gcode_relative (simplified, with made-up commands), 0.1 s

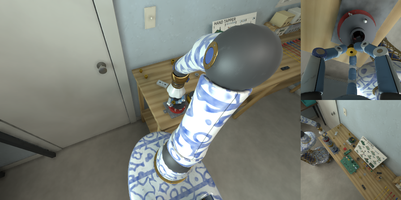R 334 -148 80, 0 -1 -100, -100 9 0, 21, tips 0 -18 145, 19 5 145, -12 13 146. Base. Head -22 55. Camera 7 124 676, 53 -21 -82, -37 -93 0

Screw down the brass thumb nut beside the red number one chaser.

G91 G1 X0.0 Y0.0 Z0.0 A0.0 B0.0 C0.0 S23.6
M100 (thumb) 0.0 -1.6 0.1
M100 (index) 1.2 1.4 0.2
M100 (middle) -1.7 0.4 0.1
